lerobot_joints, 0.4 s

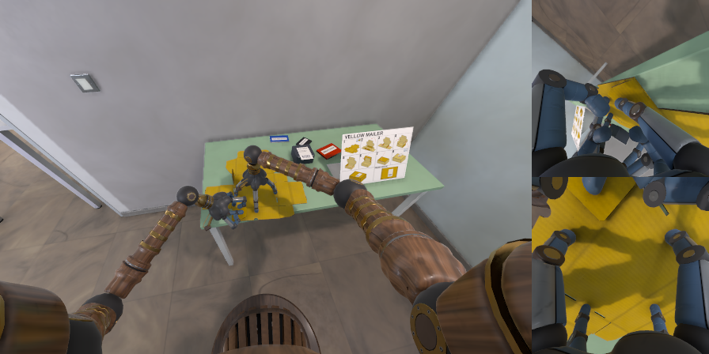R joints 18 57 -81 80 56 -92 58, 697 16 18, 0 0 -100, 100 1 0, 195, tips 0 -109 179, 109 0 179, 0 109 179, -109 0 179. L joints 77 34 -97 110 67 -74 -51, 577 95 25, 12 -67 -73, -13 72 -68, 13, tips 0 -1 178, 34 0 132, 0 -34 132, -34 0 132. Torso joints 375. Base. Camera 110 -4 817, 66 -4 -75, -6 -100 0
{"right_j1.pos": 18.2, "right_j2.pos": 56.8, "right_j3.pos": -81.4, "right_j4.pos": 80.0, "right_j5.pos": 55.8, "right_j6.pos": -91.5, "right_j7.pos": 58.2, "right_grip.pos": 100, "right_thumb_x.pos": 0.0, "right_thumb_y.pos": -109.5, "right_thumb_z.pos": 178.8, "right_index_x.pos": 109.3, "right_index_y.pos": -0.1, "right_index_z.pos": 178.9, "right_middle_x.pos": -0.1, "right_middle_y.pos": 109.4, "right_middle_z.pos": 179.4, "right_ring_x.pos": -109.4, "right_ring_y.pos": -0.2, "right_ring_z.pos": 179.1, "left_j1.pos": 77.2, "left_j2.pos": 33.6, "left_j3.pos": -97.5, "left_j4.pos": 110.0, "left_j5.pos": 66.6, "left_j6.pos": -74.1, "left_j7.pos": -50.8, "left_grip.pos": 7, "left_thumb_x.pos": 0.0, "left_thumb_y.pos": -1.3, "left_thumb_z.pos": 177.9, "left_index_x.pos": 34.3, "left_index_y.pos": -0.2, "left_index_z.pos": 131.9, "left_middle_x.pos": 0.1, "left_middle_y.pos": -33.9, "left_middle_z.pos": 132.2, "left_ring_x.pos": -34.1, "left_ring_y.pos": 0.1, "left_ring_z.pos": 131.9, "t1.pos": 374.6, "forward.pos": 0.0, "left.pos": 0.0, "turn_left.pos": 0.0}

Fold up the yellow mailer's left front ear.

{"right_j1.pos": 18.1, "right_j2.pos": 55.9, "right_j3.pos": -82.1, "right_j4.pos": 79.1, "right_j5.pos": 55.0, "right_j6.pos": -90.2, "right_j7.pos": 58.0, "right_grip.pos": 94, "right_thumb_x.pos": 0.0, "right_thumb_y.pos": -108.3, "right_thumb_z.pos": 179.1, "right_index_x.pos": 106.3, "right_index_y.pos": 1.8, "right_index_z.pos": 180.0, "right_middle_x.pos": 1.8, "right_middle_y.pos": 105.3, "right_middle_z.pos": 180.7, "right_ring_x.pos": -106.3, "right_ring_y.pos": 0.8, "right_ring_z.pos": 180.2, "left_j1.pos": 76.9, "left_j2.pos": 34.3, "left_j3.pos": -96.4, "left_j4.pos": 111.1, "left_j5.pos": 67.4, "left_j6.pos": -75.0, "left_j7.pos": -49.7, "left_grip.pos": 7, "left_thumb_x.pos": 0.0, "left_thumb_y.pos": 0.3, "left_thumb_z.pos": 179.1, "left_index_x.pos": 34.4, "left_index_y.pos": -0.3, "left_index_z.pos": 131.8, "left_middle_x.pos": 0.1, "left_middle_y.pos": -34.0, "left_middle_z.pos": 132.1, "left_ring_x.pos": -34.2, "left_ring_y.pos": 0.2, "left_ring_z.pos": 131.8, "t1.pos": 373.3, "forward.pos": 0.0, "left.pos": 0.0, "turn_left.pos": 0.0}
